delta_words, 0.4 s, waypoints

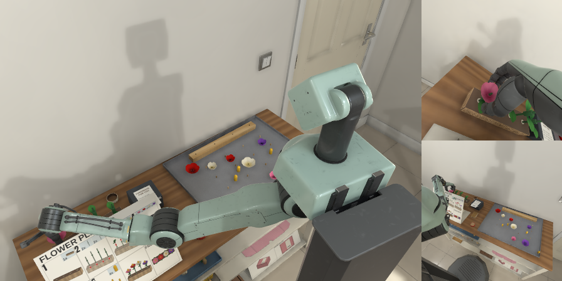R -563 1074 673, 0 100 0, -57 0 82, 51, tips 20 20 149, 31 90 150, 8 90 149, -13 49 78. Base. Camera 1215, -1 67 74, 100 1 0

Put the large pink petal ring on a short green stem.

R right 0 open 4t500498500i500502500m500502500r500500499 B500500500
